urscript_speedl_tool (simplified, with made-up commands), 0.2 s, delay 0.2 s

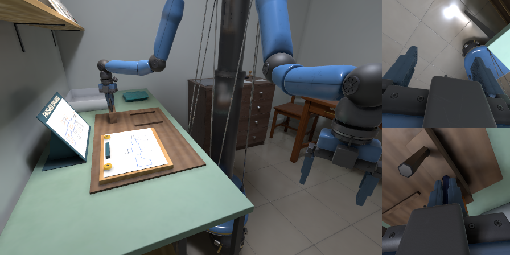R -502 369 1171, 0 100 0, -100 0 1, 11. L 310 292 335, 0 100 0, -80 0 60, 94. Base. Camera 481, 0 41 91, 100 -1 0

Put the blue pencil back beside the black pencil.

right: speedl(in_tool([0.000, -0.001, 0.010, 0.00, 0.00, 0.00]), a=5)
right: rq_move(254)
left: speedl(in_tool([0.000, 0.000, 0.000, 0.00, 0.00, 0.00]), a=5)
left: rq_move(0)
set_base([0.000, 0.000, 0.00])
